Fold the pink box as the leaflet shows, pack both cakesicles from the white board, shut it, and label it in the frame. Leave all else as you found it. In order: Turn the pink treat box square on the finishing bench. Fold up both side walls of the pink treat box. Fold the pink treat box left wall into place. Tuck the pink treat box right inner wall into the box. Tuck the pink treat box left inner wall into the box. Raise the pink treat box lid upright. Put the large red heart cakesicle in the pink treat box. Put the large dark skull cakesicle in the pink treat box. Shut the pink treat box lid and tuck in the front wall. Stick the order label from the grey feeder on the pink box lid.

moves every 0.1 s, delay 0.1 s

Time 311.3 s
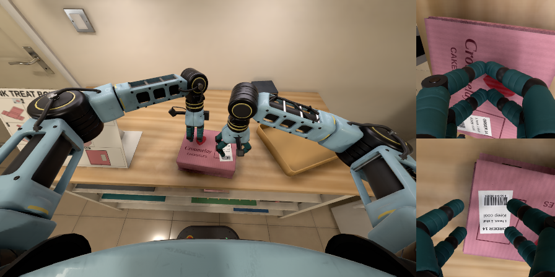C553 R520610322500600500400500496048t519467632i519532631m481532631r481468631e591568296 L487615336498597474507526596000t518507630i519493630m481495630r481509630e426553305 E500554

Rt500478502i500523502m500523502r500478502
Rt500471500i500530500m500528501r500472500
Ri500525498m500526498r500475498 Lt500499500r500499500
Rt500487497 Lm500501500
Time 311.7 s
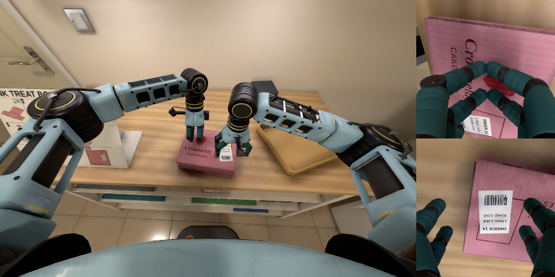C553 R520610322500600500400500496107t519438632i519561632m481561632r481439632e591568296 L487615336498597474507526596000t518507630i519493630m481495629r481510630e426553305 E500554

Rt500494498i500507498m500508498
Lt500498499i500503499m500502499
Lm500502499r500498499
R499500499t500512500i500489500m500488500r500511500 Lt500490495i500516492m500515492r500485493
R498500499i500488500m500488500 Lt500495498i500509497m500508497r500492497
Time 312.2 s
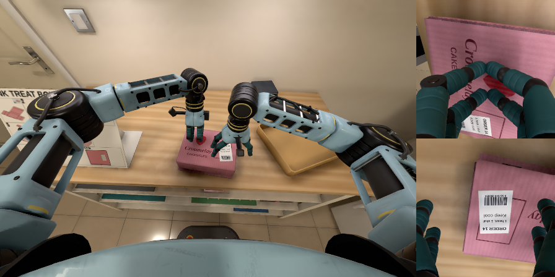C553 R520610322500600500400500496112t519434631i519565631m481565631r481435631e591568296 L487615336498597474507526596000t518506630i519493630m481495629r481509630e426553305 E500554

R497500499t500511500i500489500m500489500r500511500 Lt500499500i500502500m500501500r500499500
R496500499i500491499m500491499r500509499 Li500501500r500500499
R496500499t500505500i500496500m500497500r500503500 Lt500499500m500501500r500500499
R496500499i500497500m500496500r500503500
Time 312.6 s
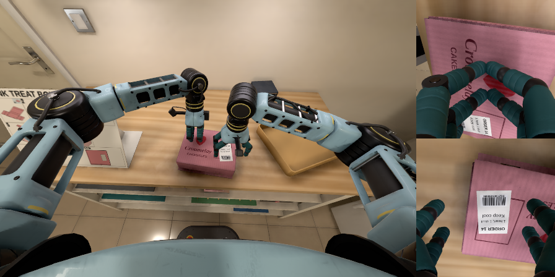C553 R519610322500600500400500496085t519449631i519550631m481550631r481450631e590568297 L487615336498597474507526596000t518507630i519493630m481496630r481510629e426553305 E500554

R497500500t500506501i500491501m500491501r500509501 Lr500498500
R497500500t500501500i500499500m500498500r500502500
R497502499t500507500i500490500m500491500r500509500
R497505499t500501499i500501499m500501499r500499499 Lm500502499
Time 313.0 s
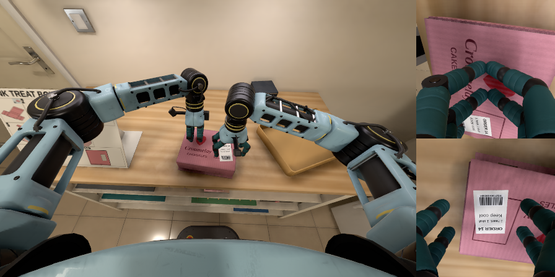C553 R518611322500600500400500496077t519453632i519546632m481546632r481454632e589569297 L487615336498597474507526596000t518507630i519493630m481495630r481510630e426553305 E500554

R498507499t500506500i500490500m500490500r500510500 Lr500498499
R498509499t500500499i500501500m500501500r500499500 Lr500497499
R499509499t500502500i500498500m500498500r500502500 L500501499
R499510499t500505500i500493499m500493499r500507499 L500504499t500498499
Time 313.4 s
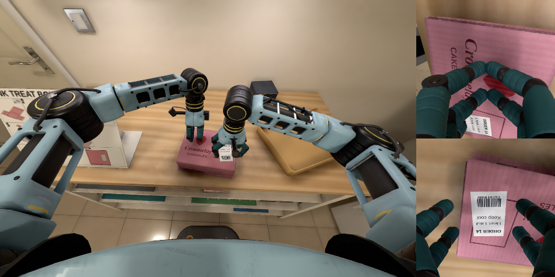C553 R517613322500600500400500496068t519457631i519541632m481541632r481458632e588570297 L487615336498597474507526596000t518507630i519493630m481496630r481509630e426553305 E500554

R499510500t500503493i500499492m500498492r500502492 L500507499i500503499m500503499
R499510500t500506499i500491499m500491499r500509499 L500508499
R498510499t500498497i500503495m500503495r500497495 L499508499
R498509499t500501495i500500496m500501496r500500496 L499507498
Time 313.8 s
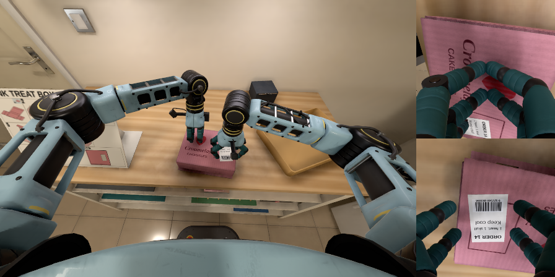C553 R517617322500600500400500496058t519462628i519536628m481536628r481464628e588571297 L487617337498597474507526596000t518507630i519493630m481496630r481509630e426555305 E500554

R498509499t500505498i500493498m500493498r500507498 L499506498
R499509500t500500497i500501495m500501495r500499495 L500505499
R499508499t500502497i500498498m500498498r500502498 L500504499
Rt500509497i500487497m500487497r500513497 Lt500494498i500509496m500509496r500492497
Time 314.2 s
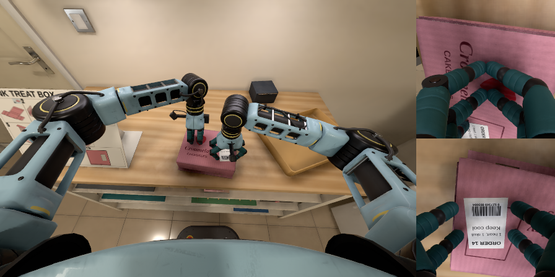C553 R516620322500600500400500496055t519463624i519535624m481535624r481465624e588572296 L487619337498597475507525596000t518506630i519493630m481496630r481508629e427555306 E500554

Rt500502496i500500497m500500497r500500497 Lt500485493i500523487m500522487r500479489
R500501500t500505498i500491496m500490496r500510496 Lt500477486i500534475m500533475r500468478
Rt500510496i500483492m500483492r500517492 Lr500468478
Rt500514495i500479490m500479490r500521490 Li500533475
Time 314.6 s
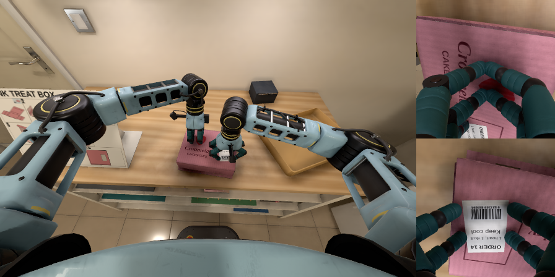C553 R516621322500600500400500496035t519472620i519524619m481523619r481476619e588573296 L487619337498597475507525597000t518504629i519495630m481497630r481506629e427555305 E500554

Rt500492499i500512500m500513500r500488500 Lt500478486i500534474
R500494499t500494495i500510494m500510494r500490494e499494501 L500497497e502495500
R500486499t500488500i500519502m500519502r500481502e499485501 L500488498e502487500
R500476499e499477501 L500478498e502478500
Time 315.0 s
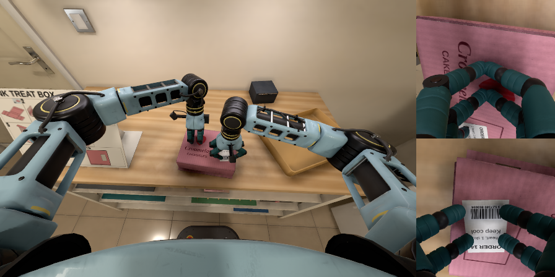C553 R516621322500600500400500496039t519470616i519526615m481526615r481474615e588572296 L487619336498597475507526596000t518504629i519495630m481497630r481506629e427555305 E500554

R500470498e499473501 L500470499e502472500
R500468498e499472501 L499468498e501471500
R500471499e499472501 L499470499e502472500
R500477499e499474500 L499477499e502476500
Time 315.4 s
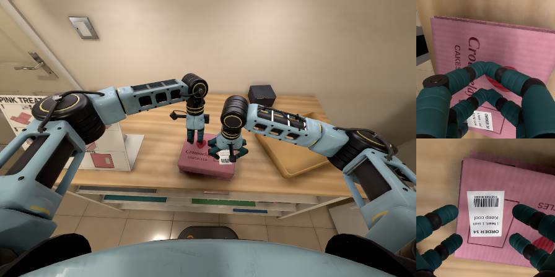C553 R516620322500600500400500496053t519465617i519534617m481535617r481465617e588571297 L487618336498597475507526596000t518504629i519495630m481497630r481506629e426553305 E500554

L500487499
Lt500481488i500530478m500528478r500473481
Lt500487492i500522485m500521486r500481488
Lt500493496i500513492m500511492r500490494
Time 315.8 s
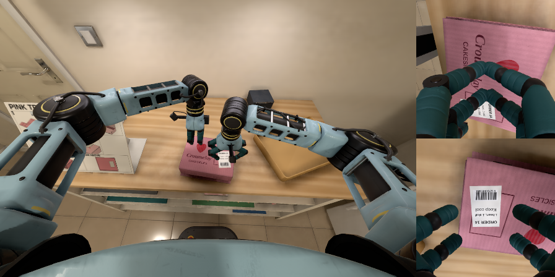C553 R516621322500600500400500496053t519465617i519535617m481535617r481465617e588572296 L487620336498597474507526596000t518504629i519494630m481497630r481507629e427555305 E500554

Lt500500499i500503498m500502498r500500499
Lt500502500i500500499m500499499r500502500
Lm500499500
Rt500498502i500502502m500502502r500498502
Rt500491508i500509508m500509508r500491508
Rt500480513i500520513m500520513r500480513 Lt500499500m500501500
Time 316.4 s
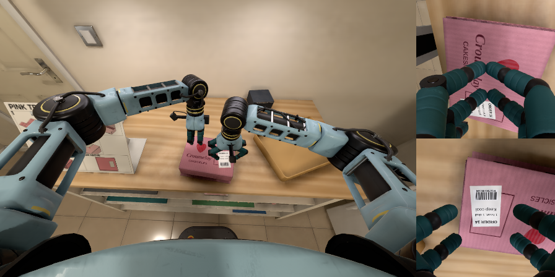C553 R516621322500600500400500496065t519459623i519540622m481540622r481460622e588572296 L487620336498597474507526596000t518507629i519493629m481495629r481510629e427555305 E500554

Rt500474511i500522512m500522512r500478512 Li500502500
Rt500479505i500518507m500518507r500482507 Lr500499500
Ri500514502m500514502r500486502
Rm500508500r500492500 Lt500498500i500503499m500502500
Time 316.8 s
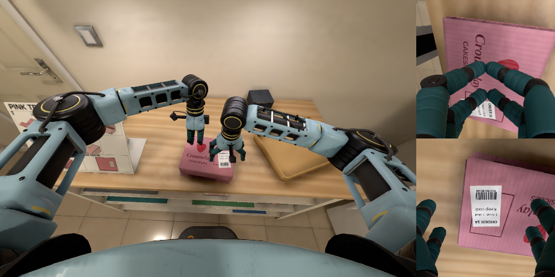C553 R516621322500600500400500496111t519434631i519562632m481562632r481438632e588572296 L487620336498597474507526596000t518507630i519493630m481495630r481510629e427555305 E500554

hold
Lr500498500
R499499498503496500500t500512500i500488500m500488500r500511500 L500500501500501500500t500503501i500499501m500497501r500502501
R500498495507488499500r500512500 L500501505t500520504i500481504m500479504r500518504
R500498493511481499500t500511499i500490499m500490499r500510499 L501502508501502500500t500534503i500461502m500460502r500536502
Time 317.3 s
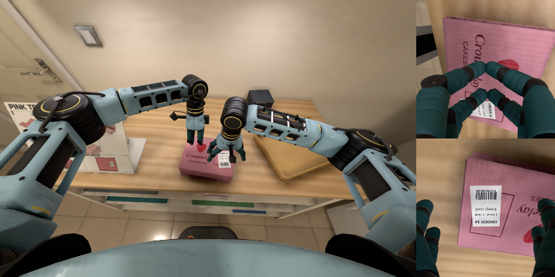C553 R516621322500600502400500494103t519441632i519560632m481560632r481440632e588572296 L487620337498597474507526596001t518509631i519492631m481494630r481511630e427555305 E500554

R500498492513477498500t500511500i500491499m500491499r500510499 L501503510501502500500t500535501i500458500m500457500r500539500
R500498492514476497500t500512500i500490499m500490499r500511499 L501503510501502500500t500527497
R500497492514476496500t500512500i500489500m500489500r500512500 L501503511501502500500r500514498
R500497491514476495500t500512500i500488500m500488500r500512500 L501503510501502500500m500494498r500505499
